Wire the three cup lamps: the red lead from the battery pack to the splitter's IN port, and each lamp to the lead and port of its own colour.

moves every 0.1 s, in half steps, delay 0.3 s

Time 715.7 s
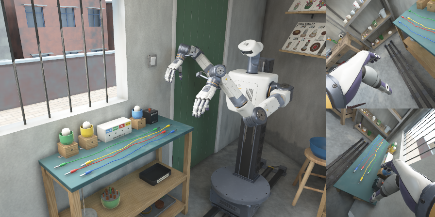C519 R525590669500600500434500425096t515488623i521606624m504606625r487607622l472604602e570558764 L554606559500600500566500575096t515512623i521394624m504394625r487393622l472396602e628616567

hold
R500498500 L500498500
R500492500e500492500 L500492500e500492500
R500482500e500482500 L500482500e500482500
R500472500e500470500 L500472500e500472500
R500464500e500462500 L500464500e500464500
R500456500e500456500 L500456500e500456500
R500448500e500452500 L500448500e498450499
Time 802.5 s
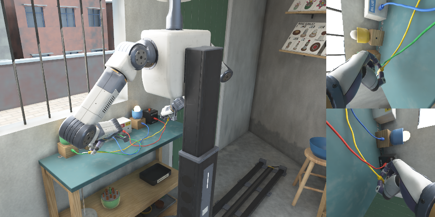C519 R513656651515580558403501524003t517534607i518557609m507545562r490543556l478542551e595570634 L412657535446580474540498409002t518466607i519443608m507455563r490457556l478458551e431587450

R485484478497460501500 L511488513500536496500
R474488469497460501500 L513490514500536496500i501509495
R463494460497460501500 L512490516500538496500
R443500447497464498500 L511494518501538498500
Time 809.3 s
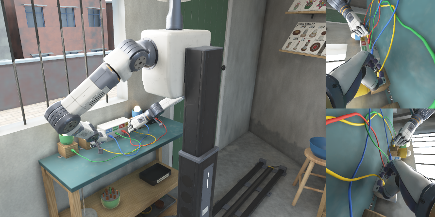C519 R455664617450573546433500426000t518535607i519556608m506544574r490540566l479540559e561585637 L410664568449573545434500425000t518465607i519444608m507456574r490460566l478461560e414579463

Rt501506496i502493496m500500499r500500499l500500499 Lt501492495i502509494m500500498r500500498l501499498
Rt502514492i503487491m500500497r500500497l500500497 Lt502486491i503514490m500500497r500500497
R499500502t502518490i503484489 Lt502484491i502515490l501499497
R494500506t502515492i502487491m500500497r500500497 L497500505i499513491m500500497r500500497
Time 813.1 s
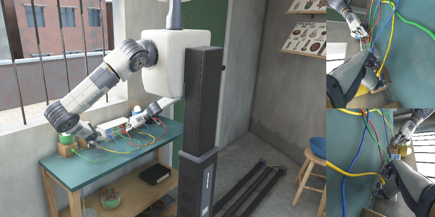C519 R452664620450573546433500426014t517526607i517567608m506544574r490540566l478540557e558584639 L408664570449573545434500425014t517473607i517433608m506456572r490460564l478460558e412579465

R527444476 L528442475l501501501
R542434462e539466520 L544434463
R557436449 L556436451
R561436445 L561436445
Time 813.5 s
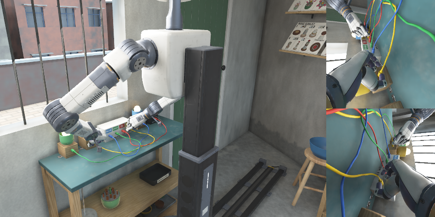C519 R453661619450573545433500426014t517526607i517567608m506544574r490540566l478540559e560583640 L409661569449574545434500425014t517473607i517433608m506456574r490460566l478460559e412577464

R562438443 L562438443
R561436445 L564438444
R550450457 L550452457
R527474476 L527472476
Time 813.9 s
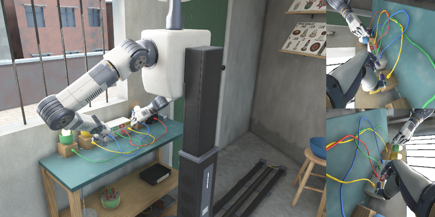C519 R463648610450574545433500426014t517526607i517567608m506544574r490540566l478540559e569577642 L419648560449574545434500425014t517473607i517433608m506456574r490460566l479461560e413570452

R506494494
hold
hold
hold
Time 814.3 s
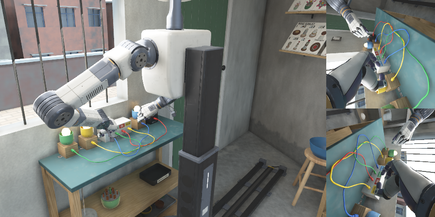C519 R473638602450573546433500426014t517526607i517567608m506544574r490540566l478540559e577574642 L429638552449573545433500425014t517473607i517433608m506456574r490460566l479461560e416564443

hold
hold
L500500500
L500500500
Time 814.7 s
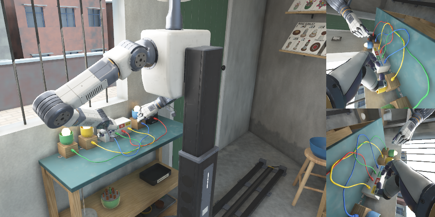C519 R472638602450573546433500426014t517526607i517567608m506544574r490540566l478540559e576574642 L428639552449574545434500425014t517473607i517433608m506456574r490460566l479461560e416564443

hold
hold
hold
hold
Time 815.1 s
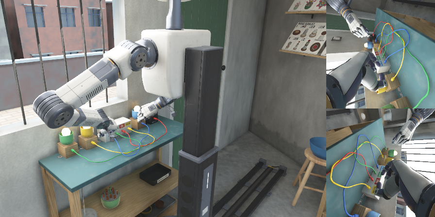C519 R472639602450573546433500426014t517526607i517567608m506544574r490540566l478540559e576574642 L428638552449573545434500425014t517473607i517433608m506456574r490460566l479461560e416564443

hold
hold
hold
hold
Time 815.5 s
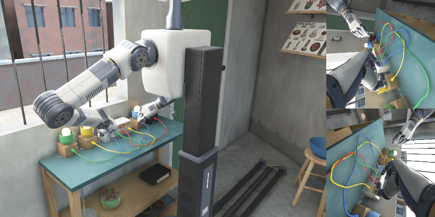C519 R473638602450573546433500426014t517526607i517567608m506544574r490540566l478540559e576574642 L428638552449573545434500425014t517473607i517433608m506456574r490460566l479461560e416564443

hold
hold
hold
hold
